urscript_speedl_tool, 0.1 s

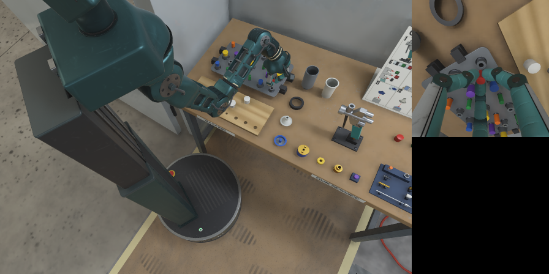R 172 899 670, 0 100 0, -100 0 7, 7, tips 0 -11 152, 10 6 152, -11 6 152. Base. Camera 981, -11 90 42, 99 13 0

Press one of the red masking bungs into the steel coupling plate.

speedl(in_tool([0.000, 0.002, 0.087, 0.00, 0.00, 0.00]), a=5)
rq_move(230)
set_thumb([0.000, 0.022, -0.016])
set_index([-0.027, -0.016, -0.026])
set_middle([0.027, -0.016, -0.027])
set_base([0.000, 0.000, 0.00])
